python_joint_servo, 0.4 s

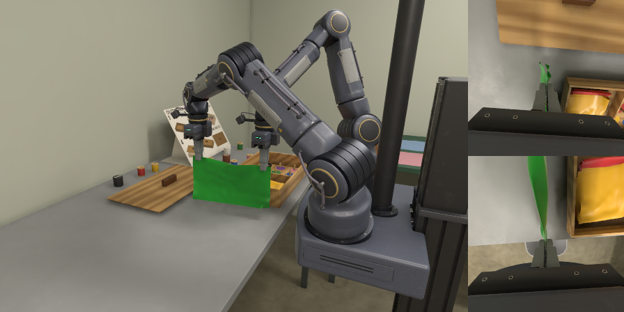R joints -33 25 5 119 -23 51 55, 321 -32 174, 0 0 -100, 1 -100 0, 2. L joints -25 59 5 60 -23 73 37, 563 -30 174, 0 0 -100, 0 -100 0, 2. Torso joints 530. Base. Camera -12 876 510, 42 -86 -30, -90 -44 1
right.servo_j([-0.577, 0.443, 0.091, 2.077, -0.405, 0.884, 0.955])
right.gripper.move(0.002)
left.servo_j([-0.432, 1.021, 0.090, 1.039, -0.402, 1.278, 0.639])
left.gripper.move(0.002)
torso.move(0.530)
base.move(0.000, 0.000, 0.000)

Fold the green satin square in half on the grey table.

right.servo_j([-0.616, 0.548, 0.072, 2.073, -0.437, 0.797, 1.029])
right.gripper.move(0.003)
left.servo_j([-0.394, 1.023, 0.078, 1.110, -0.411, 1.196, 0.626])
left.gripper.move(0.003)
